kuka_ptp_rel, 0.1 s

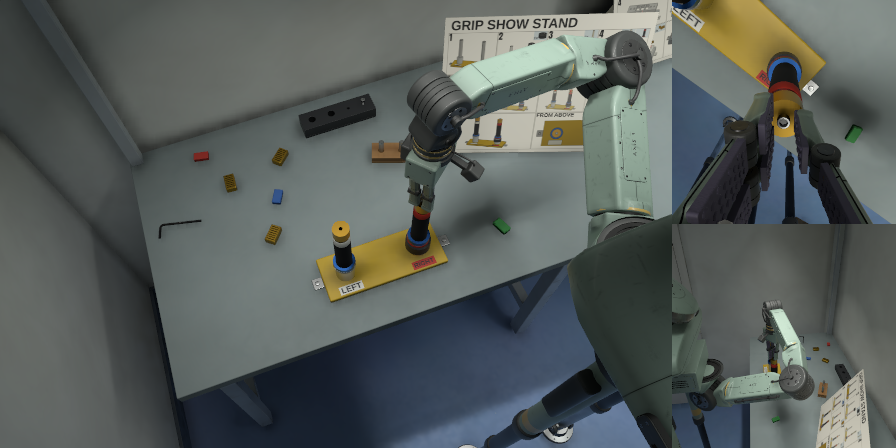R joints 28 108 -60 121 -58 104 -118, 494 211 1026, 0 0 -100, 64 -77 0, 15. Torso joints 617. Base. Camera 34 483 1893, 47 -11 -88, -33 -94 -6

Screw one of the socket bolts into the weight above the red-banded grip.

PTP_REL {A1 -0.41, A2 -0.42, A3 0.27, A4 -0.12, A5 -0.15, A6 0.57, A7 -10.13}
GRIP(7.0)
